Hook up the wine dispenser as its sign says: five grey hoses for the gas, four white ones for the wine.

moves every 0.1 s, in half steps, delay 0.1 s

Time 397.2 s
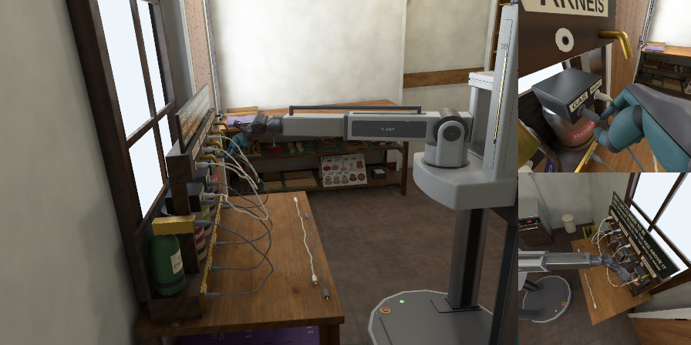C520 R454626654440579486478500597002t515534622i515566623m506536587r491532578l482532570e517589627

Rt500505500i501496500
Rt500505499i501495499
hold
Rt500504500i500501500
Ri499507501
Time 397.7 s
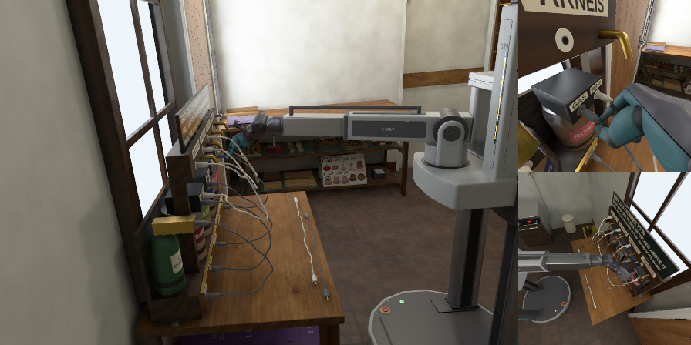C520 R454626654440579486478500597000t515539622i516561622m506536587r491532578l482532570e517589627

Rt500504500i499507501
Rt500505500
Rt500506499
Rt500506499
Rt500505498i500497500
Rt501514493i502487497m500498497r500499497l501500498
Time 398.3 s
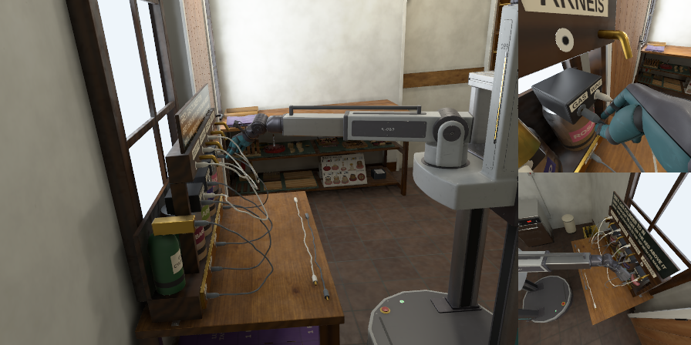C520 R454626654440579486478500597000t516541623i515568623m506537587r491532578l482532570e517589627

Rt499504499i500498500m500499500r500500499l500501501
Rt499504500i500499500
Rt499506497i500497499m500499499l500500501
Rt502521489i503482495m501498496r500499496l501499497
Rt504532481i506470489l502499496
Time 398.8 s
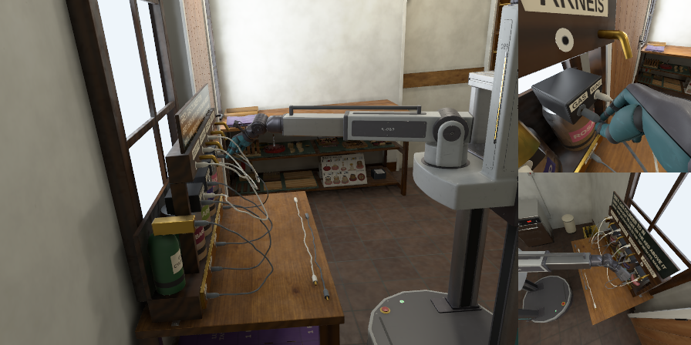C520 R454626654440579486478500597000t516543623i516563622m506537587r491532578l482532570e517589627

Rt502524487i504479493m501498496r500499496
Rt502522488i503481494m500498496r500499496l502500496
Rt501516493i502489497m500498496r500499496l501499496
Rt500519491i501485495m500498496r500499496
Rt500517493i502489497m500498496r500499496l501499496
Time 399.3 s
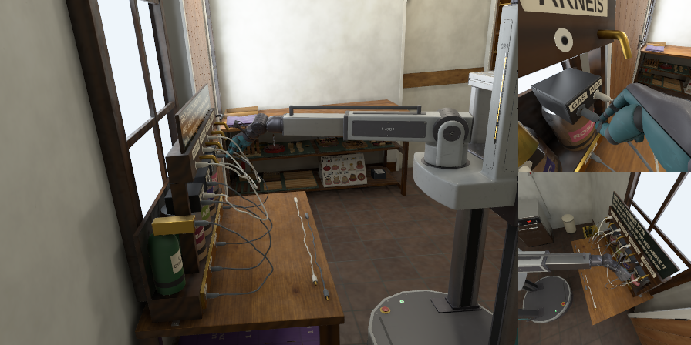C520 R454626654440579486478500598000t517544622i516560622m506537584r492530573l483531564e517589627

Rm500498496r500499496l501500496
Ri502488497m500499496r500499496
Rt500518492i502486496m501499496r500499496
R494500500t501522489i503480494m501499496r500500496l500501498
R490498501t501523489m501499496r500500496
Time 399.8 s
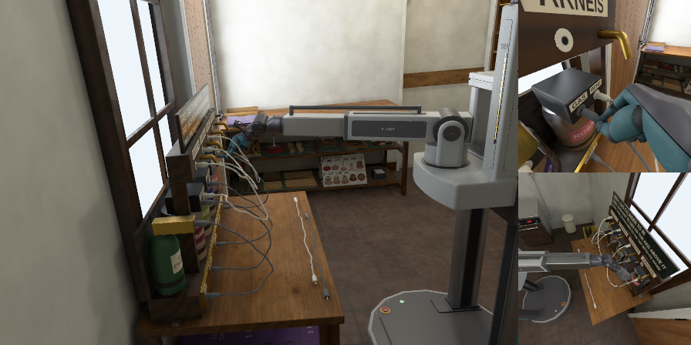C520 R454626654440579486478500598000t517545622i516561622m506537581r492529567l483530558e517589627

R484498500m500499496
R477502498t502526486i504477491m500499496r500500497
R472504495t503530484i505474490m500499496
R468504494t504532481i505471487
R468504494t505533480i505469486m501499496
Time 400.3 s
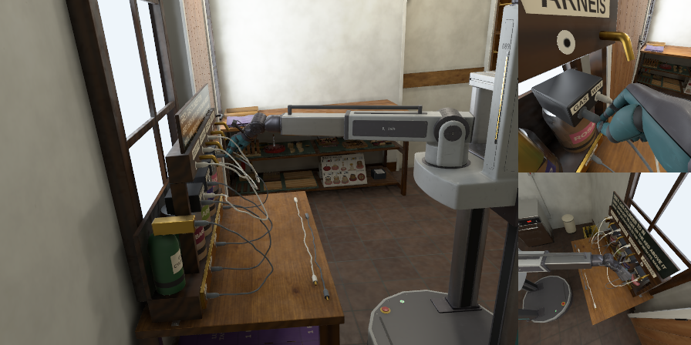C520 R452626654440579487478500598000t514547622i516560622m506537579r492529564l483531557e515588628

hold
Ri506470487
hold
Rm500499498
R483502496t505523487i504476491m500499499r500500501l500500502
R489502499t503501497i501493498m500498503r500499505l500500504
R494500502500500500500t501481500i499508501m501498507r499501510l500501512
R500498503t501477500i498511501l500501512
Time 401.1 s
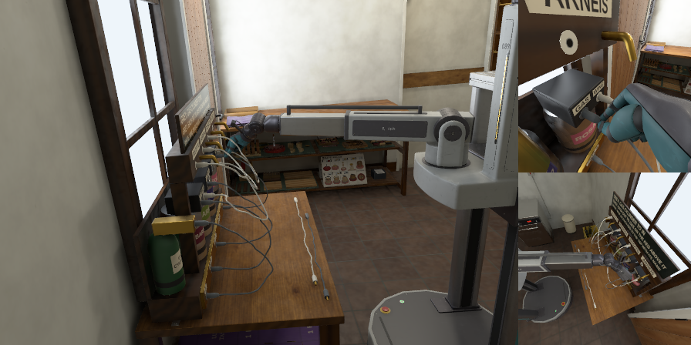C520 R452626655441579487478500598000t514546621i516560622m506538580r492529566l483531558e514588628

R504498502t502478500i499513501m500500504
R507498502t501489500i500507500m500500502r500501503l500501505
R506498500t500497500i500502500r500501502
R506500500t500502500i500499500r500501502
R504502502
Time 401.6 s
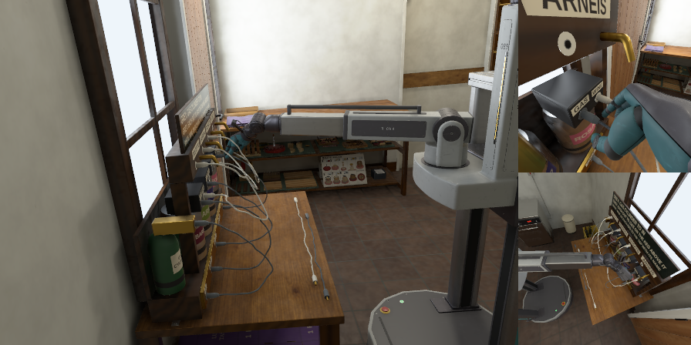C520 R453625655441579487478500598017t515523621i515572623m506536586r492530577l482532569e515588628

hold
hold
R518488503
R540478503
R564472503500504500500
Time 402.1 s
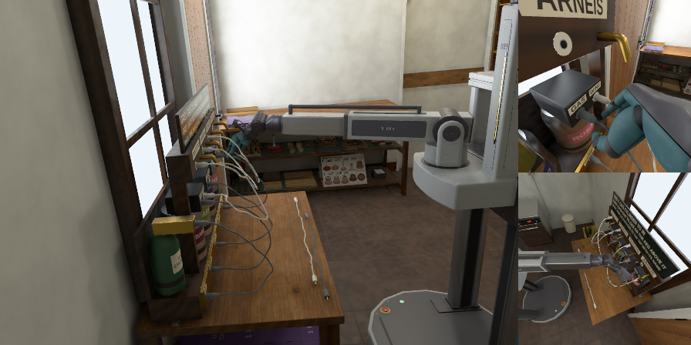C520 R455625656441579487479500598014t515525621i515571623m507536587r491531578l482532570e518587628

R581472501500510500500
R592486496500520500500
R598504491503528500500
R602516486503534500500
R602522483501538502500
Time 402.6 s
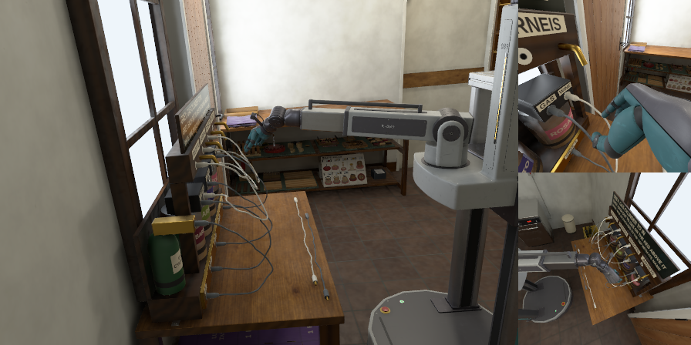C520 R478620655439579496492499600014t515525621i515571623m507536587r491531578l482532570e537584622

R600528484503538500500
R597532487503538500500
R590540490503538500500
R585550494502538499500
R578560498502540499500
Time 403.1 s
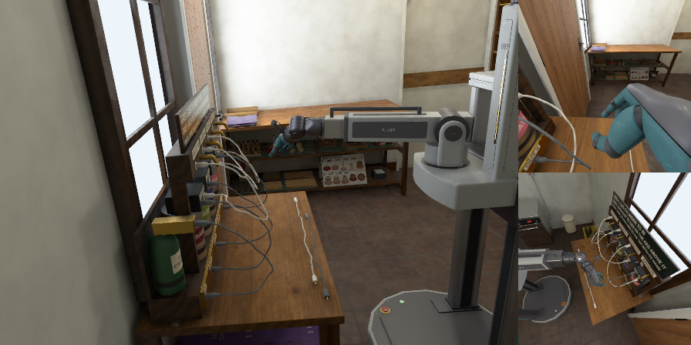C520 R506628652440578519527498596014t515525621i515571623m507536587r491531578l482532570e555591609

R574568502502540499500
R569578506500538500500
R563586509500538500500
R556590512502538499500
R550594515502536499500
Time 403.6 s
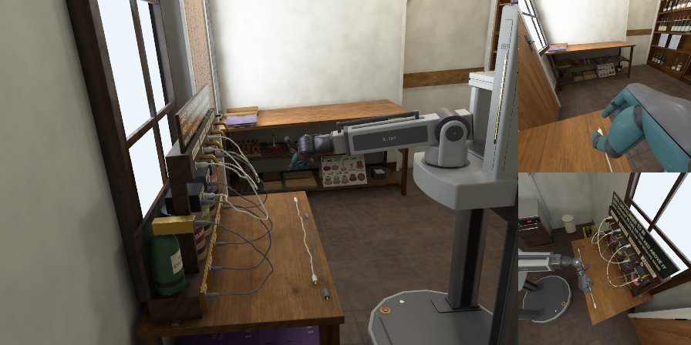C520 R527647654450577540560497580014t515525621i515571623m507536587r491531578l482532570e561607605

R547596515500536500500t500503501i500497500
R546594516499534498500
R543588516499532498500t500503500i500497500
R539580514500530500500t500504499i500496500r500500499
R529562512500524500500t501514495i502486497m500499497r500499497l501500498
